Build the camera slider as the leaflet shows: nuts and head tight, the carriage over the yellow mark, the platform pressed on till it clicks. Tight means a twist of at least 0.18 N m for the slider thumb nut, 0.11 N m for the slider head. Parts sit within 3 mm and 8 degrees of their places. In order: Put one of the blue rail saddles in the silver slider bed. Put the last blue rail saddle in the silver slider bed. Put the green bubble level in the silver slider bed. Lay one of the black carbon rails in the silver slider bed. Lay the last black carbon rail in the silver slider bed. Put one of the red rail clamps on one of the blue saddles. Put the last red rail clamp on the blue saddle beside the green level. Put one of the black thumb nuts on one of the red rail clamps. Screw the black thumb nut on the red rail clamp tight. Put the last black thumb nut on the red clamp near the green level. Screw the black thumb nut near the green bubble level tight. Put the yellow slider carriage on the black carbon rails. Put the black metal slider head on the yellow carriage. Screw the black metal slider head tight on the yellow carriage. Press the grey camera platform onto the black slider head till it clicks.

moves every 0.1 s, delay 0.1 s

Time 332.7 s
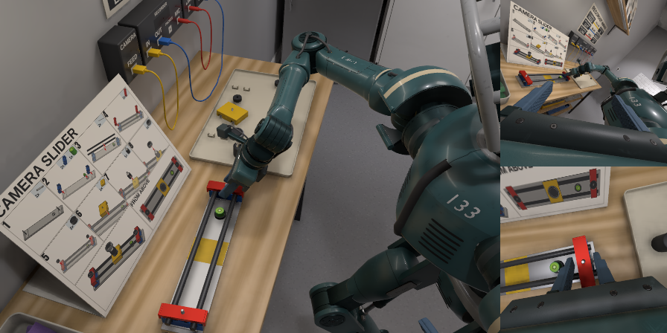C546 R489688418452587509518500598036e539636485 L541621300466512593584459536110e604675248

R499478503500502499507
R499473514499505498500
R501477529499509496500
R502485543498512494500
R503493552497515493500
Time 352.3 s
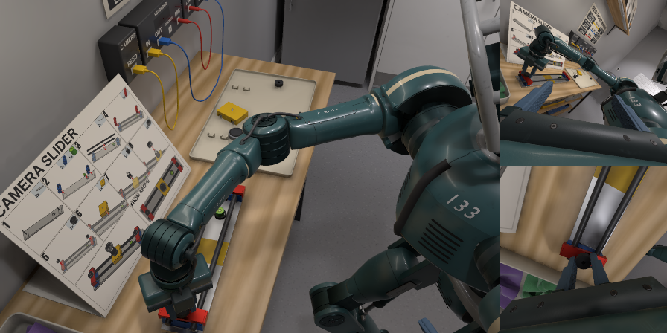C546 R475684339500600500594500534026e511636405 L541621300466512593584459536110e603675248

R500500500499528501508
R500500500500511501500
hold
R500500500500497500500
R500500500500482500500
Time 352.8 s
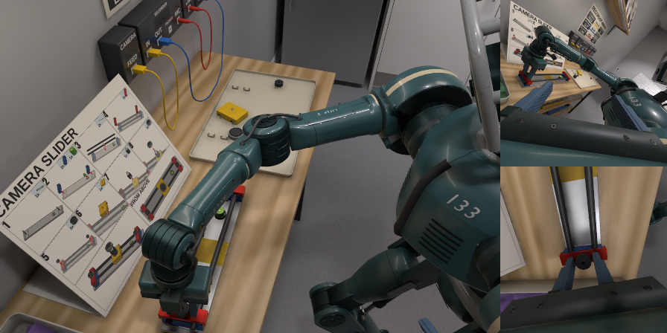C546 R475684339500600500600500491034e511637405 L541621300466512593584459536110e603675248

R500500500500464500500
R500500500501451500500
R499500500501446499500
R500500500501443499500
R500500500501442499500
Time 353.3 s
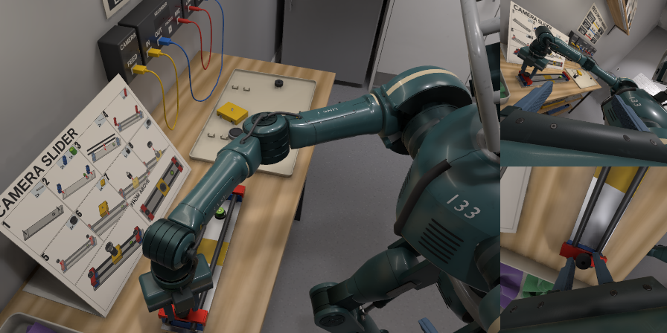C546 R475684339500600500585500552034e511635406 L541621300466512593584459536110e603675248

R500500500501443500500
R499500500501443500500
R500500500501442500500
R500500500501442499500
R500500500501443499500
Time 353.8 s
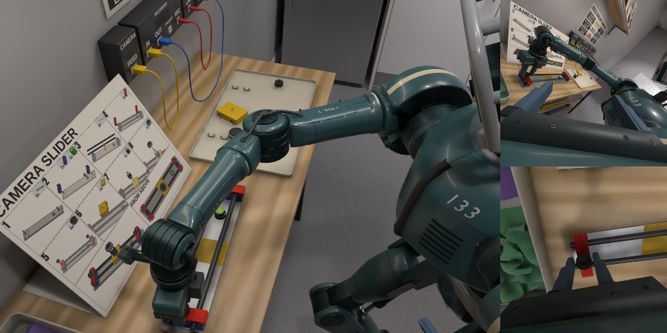C546 R475684339499600500499500600034e511634406 L541621300466512593584459536110e604675248

R500500500501443500500
R500500500501442500500
R500500500501442499500
R500500500501443499500
R500500500501442499500
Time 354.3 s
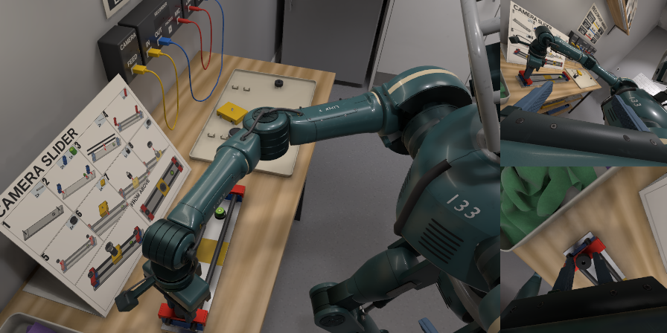C546 R475684339499600500414499551034e511633406 L541621300466512593584459536110e604675248

R500499500501443499500
R500499500501443499500
R500500500500442500500
R500500500500442500500
R500500500501443499500e500502498
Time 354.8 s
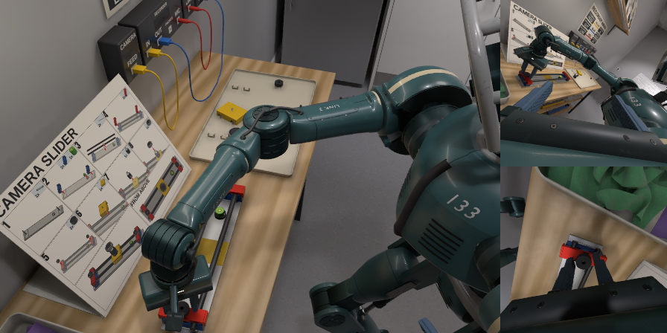C546 R475684339499600500412500452034e510632406 L541621300466512593584459536110e604675248

R500500500502443499500
R500501500501442499500
R500500500501444500500
R500500500501447500500
R500500500501454500500
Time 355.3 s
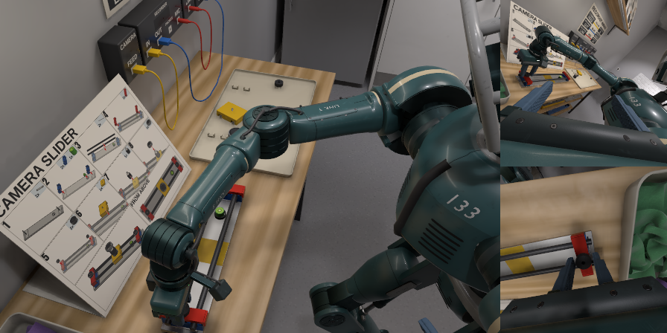C546 R475684339500600500494500400034e510632406 L541621300466512593584459536110e603675248

R499500500501472499500
R500500500500489500500
R500500500500498500500
R500500501500500500466
hold
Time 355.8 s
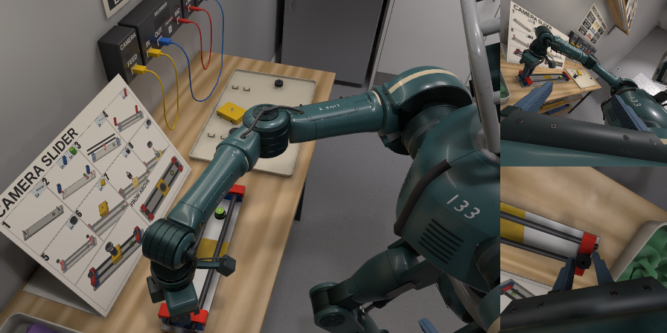C546 R475684339499600500538500407034e510631406 L541621300466512593584459536110e603675248

hold
hold
hold
hold
hold
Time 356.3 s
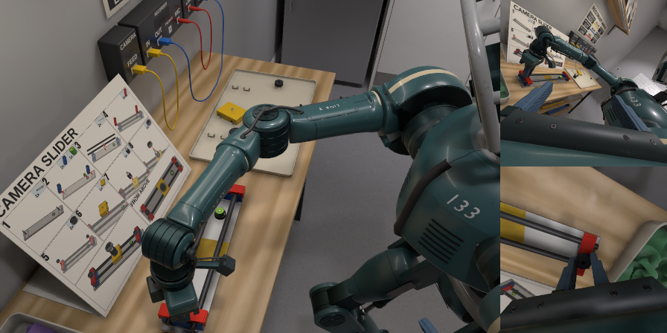C546 R475684339500600500537500407025e510631406 L541621300466512593584459536110e603675248

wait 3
R500500500500518500500
R500500500499537500500
R500500500499550501500
R500500500499554501500
R500500500499557501500
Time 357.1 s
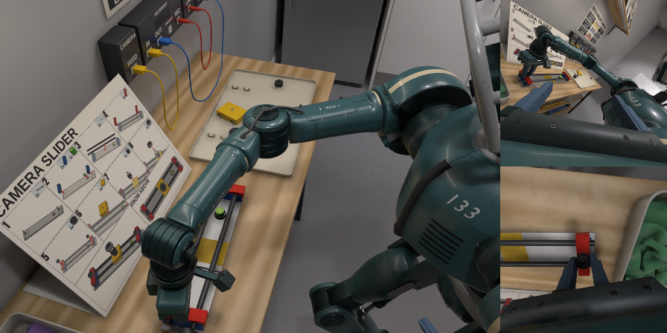C546 R475684339500600500495500400024e510632406 L541621300466512593584459536110e603675248

R500500500499558501500
R500500500498558501500
R500500500498557501500
R500500500498558501500
R500500499498558501500
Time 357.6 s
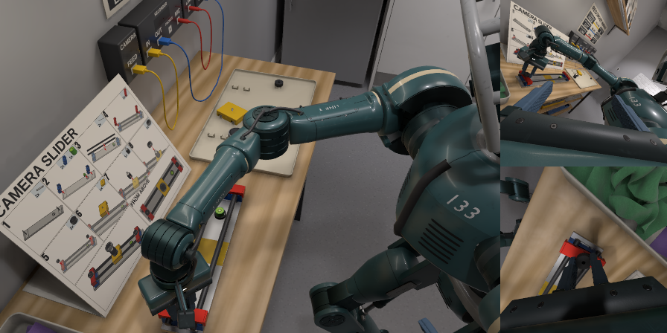C546 R475684340500600501412500452024e511632406 L541621300466512593584459536110e603675248

R500500499498557502500
R500500500499557502500
R500500500499558502500e500505502
R500500500499558502500
R499500500499557502500
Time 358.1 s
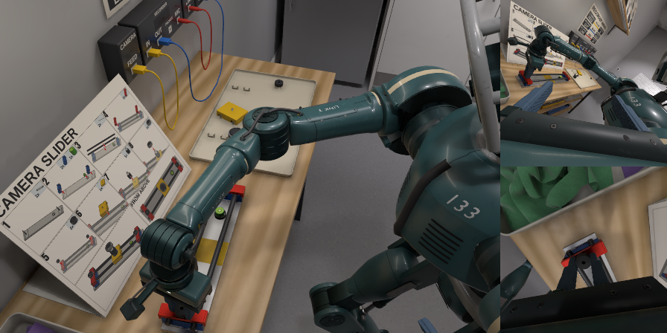C546 R475684339501600500409500542024e511633406 L541621300466512593584458536110e603675248

R499500500499558501500
R499500500499558501500
R499500500499557502500
R500500500499557502500
R500500500499557501500
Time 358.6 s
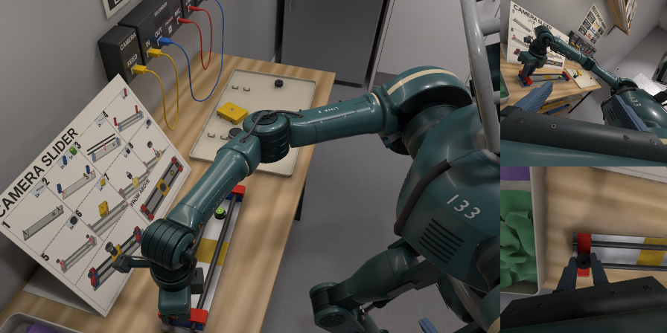C546 R475684339500600500499500600024e511634406 L541621300466512593584459536110e603675248

R500500500499557501500
R500501500499558501500
R500501500499557501500
R500501500498557501500
R500501500498553501500
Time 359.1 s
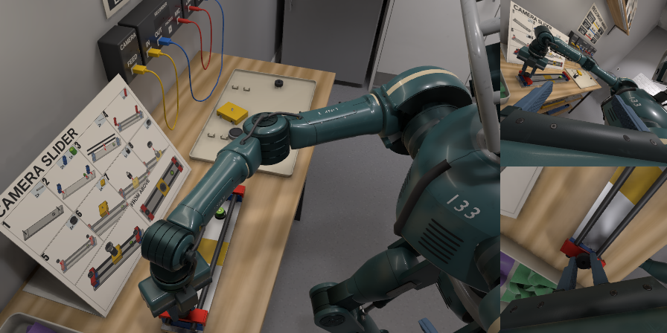C546 R475684339500600501585499553024e511635405 L541621300466512593584459536110e603675248

R500501500499546501515
R500501500499528501509
R500500500499511501500
hold
R500499500500497500500
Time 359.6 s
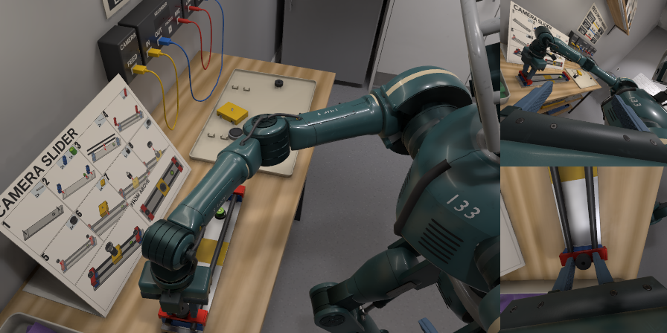C546 R475685339500600500600500491033e511636405 L541621300466512593584459536110e603675248

R500500500500481500500
R500500500501464500500
R499500500501452500500
R500499499501445499500
R500500500501444499500
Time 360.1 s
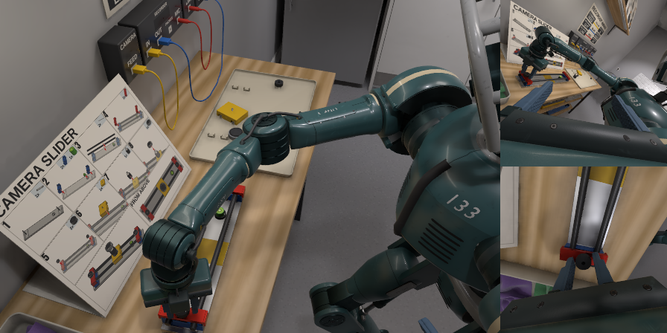C546 R475685339499600500594501534033e511636406 L541621300466512593584459536110e603675248

R500500500501442499500
R500500500501442500500
R500500500501443500500
R500500500501443499500
R499500500501443499500
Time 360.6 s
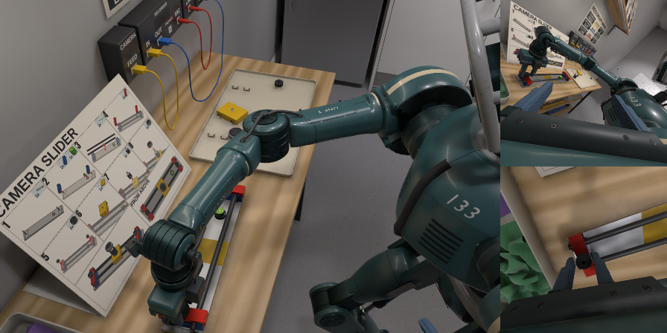C546 R475685339499600500519500598033e511634406 L541621300466512593584459536110e603675248

R500500500501443499500
R500500500501443500500
R500500500500442500500
R500500500501442499500e501502502
R500500500501443499500
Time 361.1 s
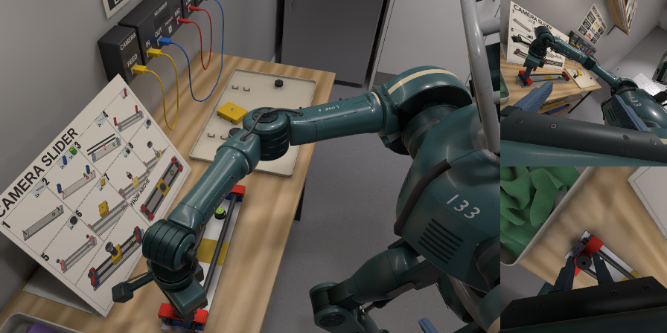C546 R475685339499600500434499575033e511633406 L541621300466512593584459536110e603675248

R500500499501443499500
R500500500501443500500
R500500500501443500500
R500500500501442499500
R500500500501442499500
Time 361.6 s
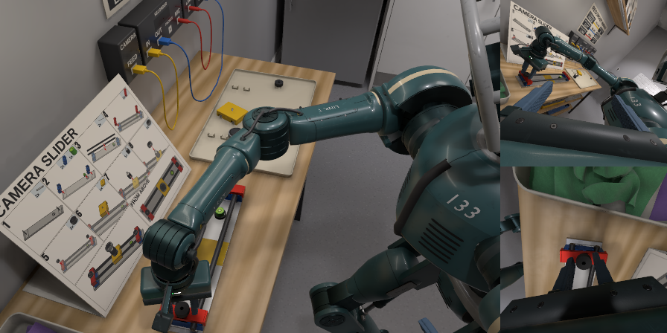C546 R475685339499600500404499472033e510633406 L541621300466512593584459536110e604675248

R500500500501443499500
R500499500501443500500
R500499500501443500500
R500500500501443499500
R500500500501448499500
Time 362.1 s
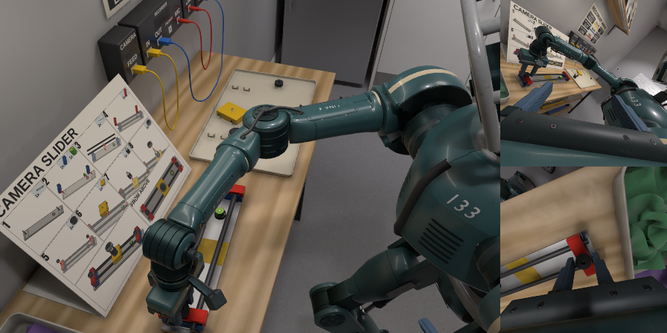C546 R475684339499600500474500403033e510632406 L541621300466512593584459536110e604675248

R500500500501454500500
R500500501501472500500
hold
hold
R500500499500500500467
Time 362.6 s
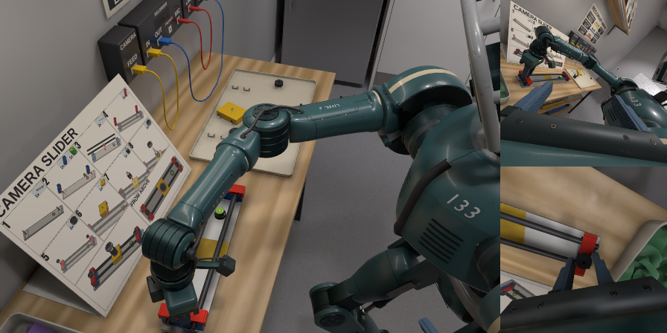C546 R475685340500600500537500407033e510631406 L541621300466512593584459536110e604675248

hold
hold
hold
hold
hold
R500500500499518500500
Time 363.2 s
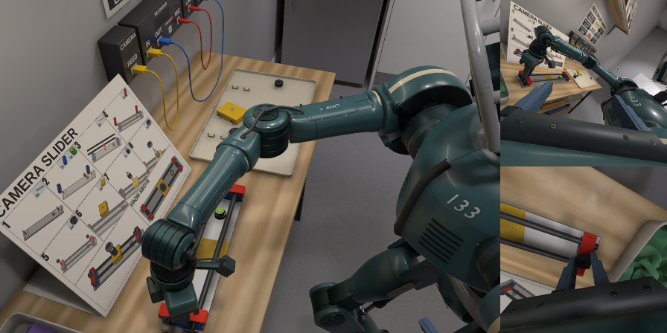C546 R475685339500600500537501407026e511631406 L541621300466512593584459536110e604675248

R500500500499537500500
R500500500499551501500
R500500500499555501500
R500500500498557501500
R500500500498557501500
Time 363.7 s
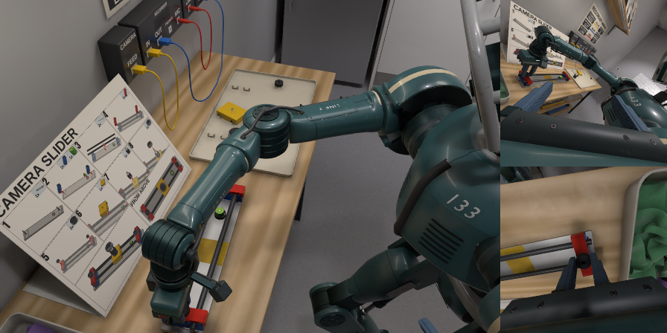C546 R475685339500600501474501403026e511631406 L541621300466512593584459536110e604675248

R500500500498557501500
R500500500498557501500e499504500
R500500500498558501500
R500500500498558501500
R500500500499558501500
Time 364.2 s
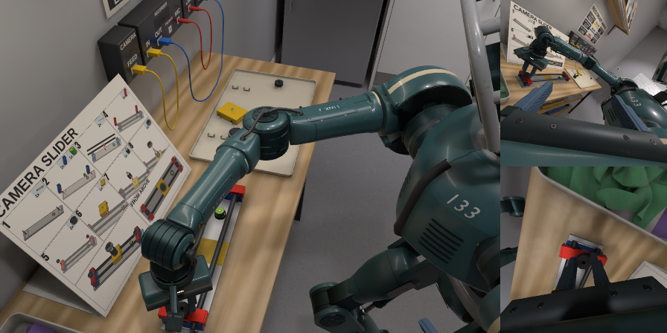C546 R475685340500600500404500471026e511633406 L541621300466512593584459536110e604675248

R500500500499557501500
R500500500499558501500
R500500500499558502500
R499500500499557501500
R499500500499557501500
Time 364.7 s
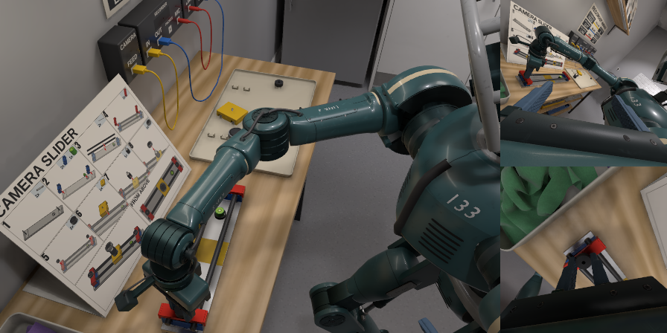C546 R475685339500600500426500568026e511633406 L541621300466512593584459536110e604675248

R499500500500557501500
R500500500500557501500
R500500500499558501500
R499500500499558501500
R499501500499558501500e501506500
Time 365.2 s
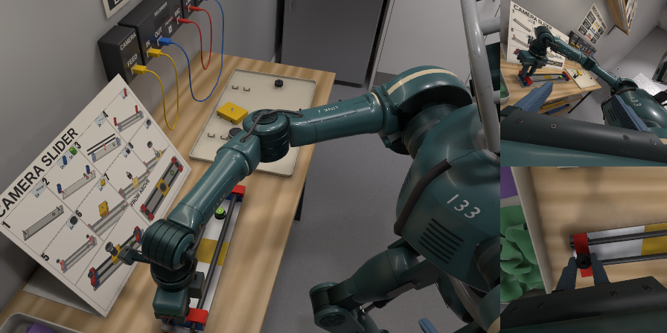C546 R475685339500600500509500600026e511634406 L541621300466512593584458536110e604675248

R500501500499558501500
R500501500499557501500
R500501500499557501500
R500501500498553501500
R500501500499546501515
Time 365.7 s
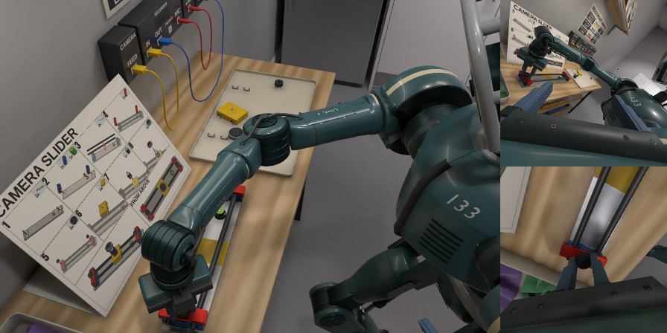C546 R475685339500600501590500544026e511636405 L541621300466512593584458536110e603675248

R500500500499528501508
hold
hold
R500500500500497500500
R500500500500482500500
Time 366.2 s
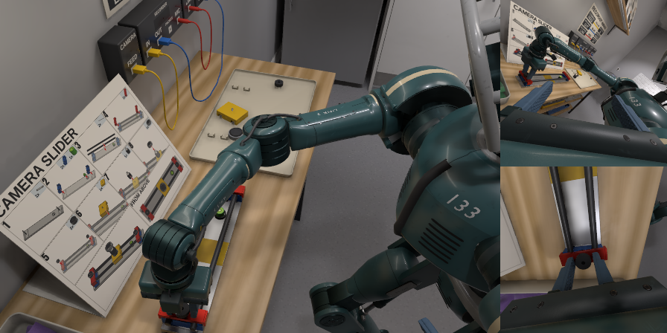C546 R475685339499600500600501491034e511637405 L541621300466512593584459536110e603675248

R500500500501464500500
R499500500501451499500
R500500500501445499500
R500500500501444499500
R500500500501443500500
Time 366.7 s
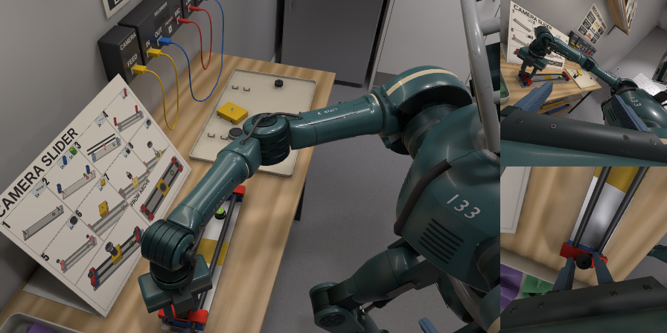C546 R475685339500600500585500552034e511636405 L541621300466512593584459536110e604675248

R500500500501443500500
R500500500501442500500
R500500500501442499500
R500500500501443499500
R500500500501443499500
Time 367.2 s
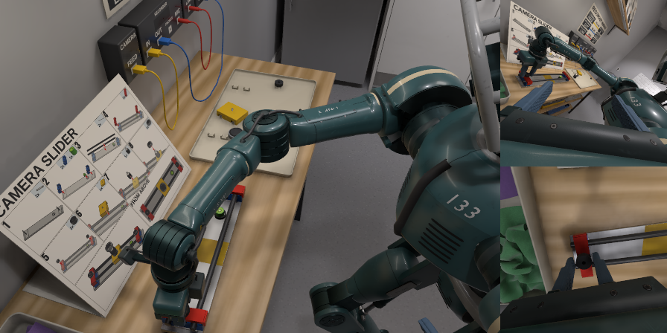C546 R475685339499600500499500600034e511634406 L541621300466512593584459536110e604675248

R500500500501442500500
R500500500501442500500
R500500500501442499500
R499500500501443499500
R500500500501443499500
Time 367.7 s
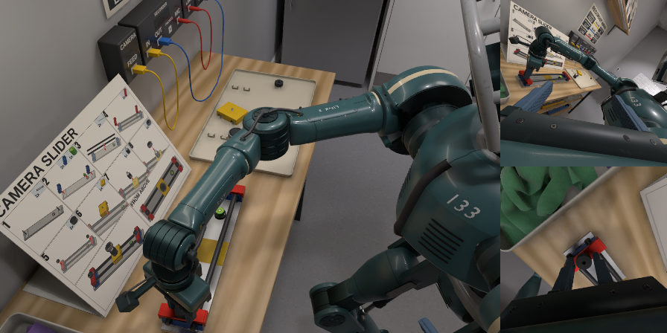C546 R475685339499600500414499551034e511633406 L541621300466512593584459536110e604675248

R500500500501443499500
R500499500501443499500
R500499500501443500500
R500500500501443500500
R500500500501442499500
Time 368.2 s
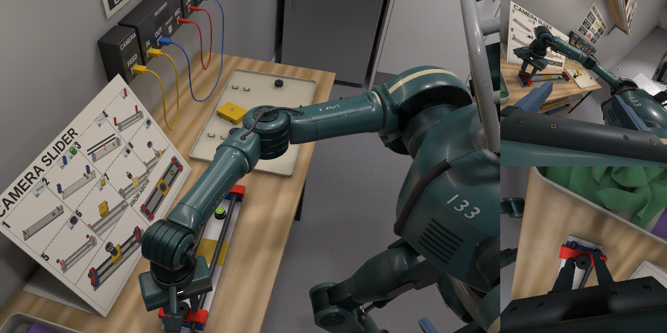C546 R475685339499600500412500453034e511632406 L541621300466512593584459536110e604675248

R500500500501443499500
R500500500501443499500
R500500501501443499500
R500500500501448499500
R500500500501454500500
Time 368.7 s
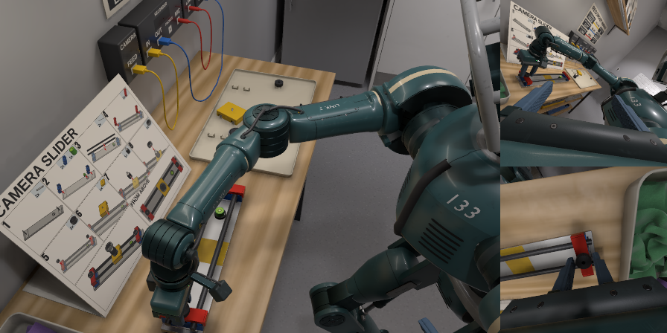C546 R475685339500600500494500400034e510631406 L541621300466512593584459536110e604675248

R500500499500472500500
R500500500500489500500
hold
R500501500500500500466
hold
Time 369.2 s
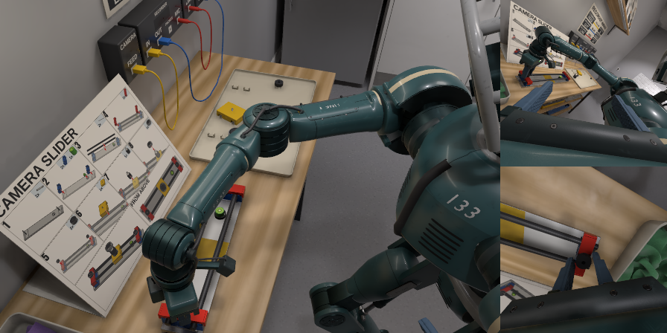C546 R475685339500600500537500407034e510631406 L541621300466512593584459536110e604675248

R500500500
hold
hold
hold
R500500500500518500500e500503498
R500500500499537500500
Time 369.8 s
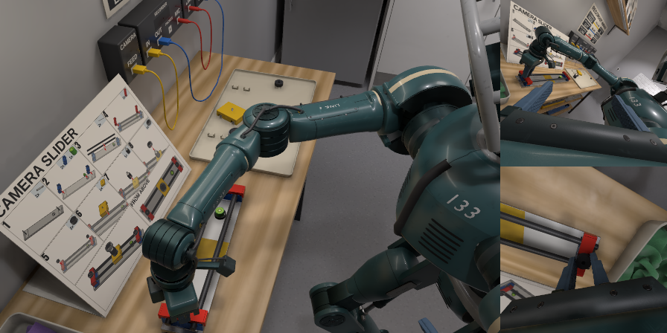C546 R475685339499600500537500407026e510631406 L541621300466512593584459536110e604675248

R500500500499550500500
R500500500499555501500
R500500500499557501500
R500500500499557501500
R500500500498558501500
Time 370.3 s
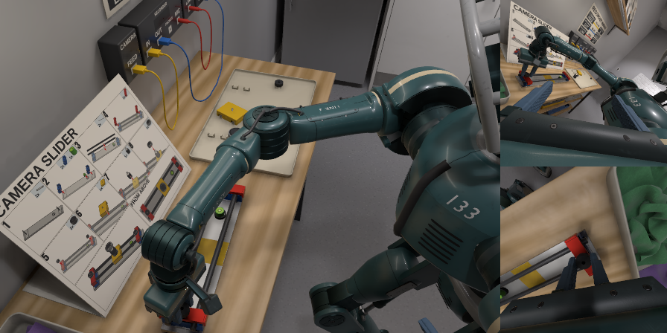C546 R475685339500600501447501415026e511632406 L541621300466512593584459536110e603675248

R500500500498557501500
R500500500498558501500
R500500500499558501500
R500500500499558501500
R500500500499557502500
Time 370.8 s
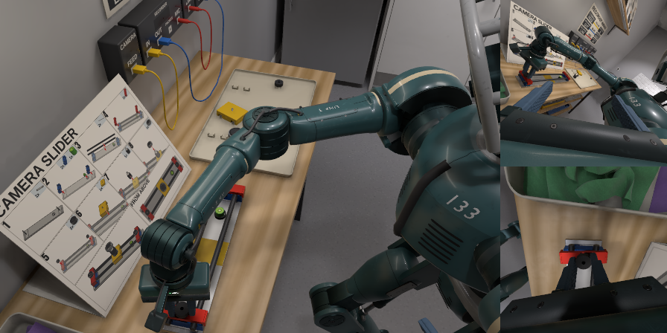C546 R475685339501600500400501502026e511632406 L541621300466512593584459536110e603675248

R500500500499557502500
R500500500500557501500e501505499
R500500500500557501500
R500500500499557501500
R500500500499558501500
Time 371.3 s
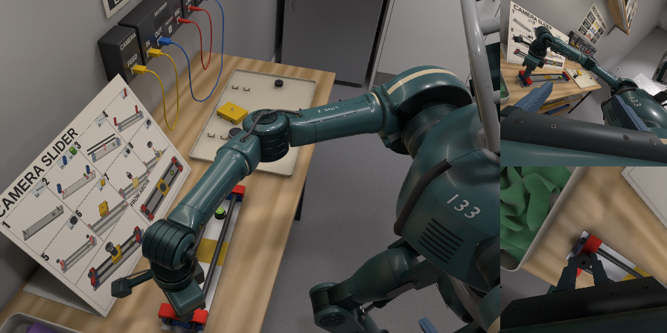C546 R475685339500600500441500581025e511634406 L541621300466512593584458536110e603675248

R500500500499557500500
R500500500499557500500
R500500500499557501500
R500500500499558501500
R500500500499558501500
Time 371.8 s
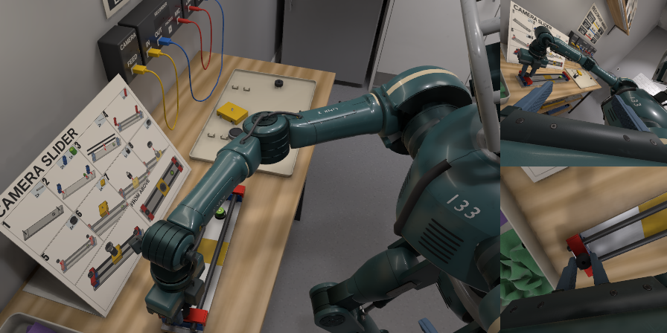C546 R475685339500600501539500592025e511635405 L541621300466512593584458536110e604675248

R500500500498557501500
R500500500498556501500
R500500500499552501500
R500500500500546501515
R500500500500528501508
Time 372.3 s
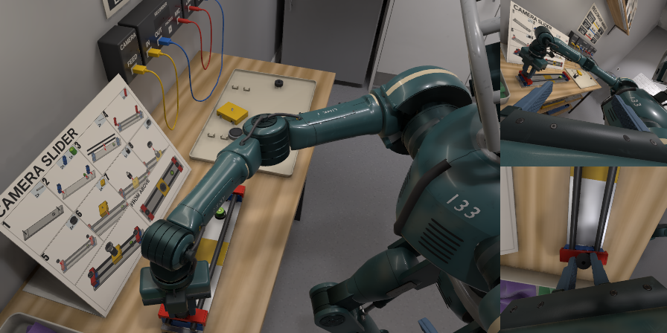C546 R475685339500600500600500509027e511636405 L541621300466512593584459536110e603675248

R500500500500511501500
hold
R500500500500497500500
R500500500500481500500
R500500500500464499500
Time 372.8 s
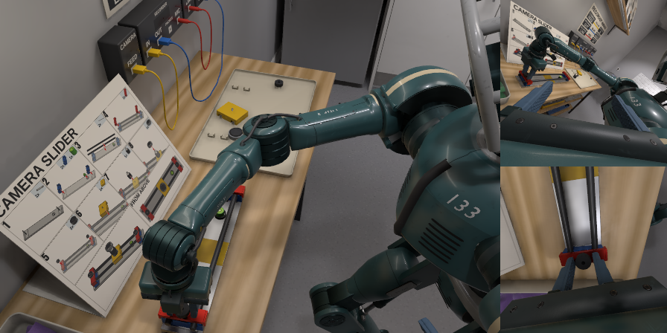C546 R475685339499600500600501496033e511636405 L541621300466512593584459536110e604675248

R500500500501452499500
R499500500501446500500
R500500500501443500500
R500500500501443499500
R500500500501442499500
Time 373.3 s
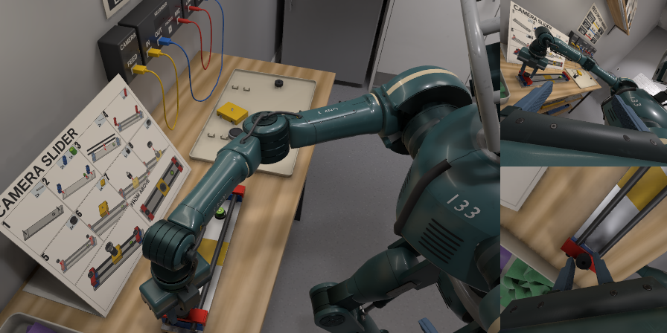C546 R475685339499600500573500569033e511635406 L541621300466512593584459536110e604675248

R500500500501442500500
R500500500501443500500
R500500500501443499500
R500500500501442499500
R500500500501443499500
